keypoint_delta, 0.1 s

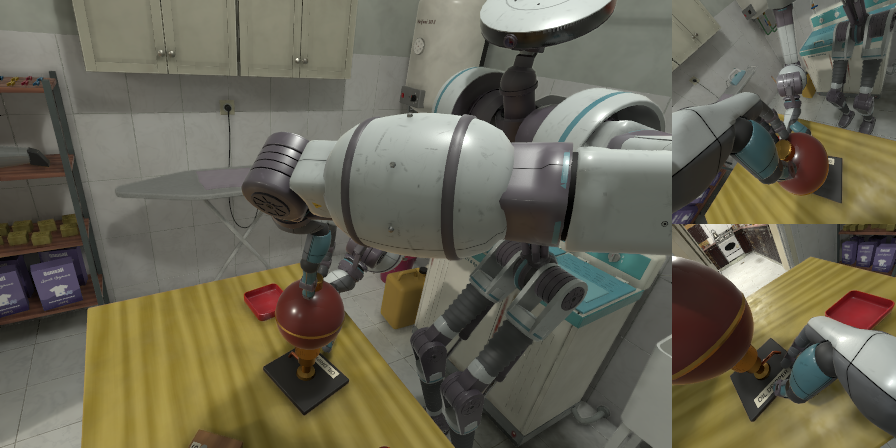R 10 605 610, 5 64 -76, -95 26 16, 13, tips 22 35 154, 23 81 154, 9 54 93. L -5 387 546, 0 100 -1, -20 -1 -98, 45, tips 21 -25 154, 30 -90 155, 5 -91 155. Camera 639, 4 45 89, 100 -9 0

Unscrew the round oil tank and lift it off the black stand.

R497520498521499501493511507t500500500i489530501m500500500 L497503498502499506500499497t500498500i500502500m500501500
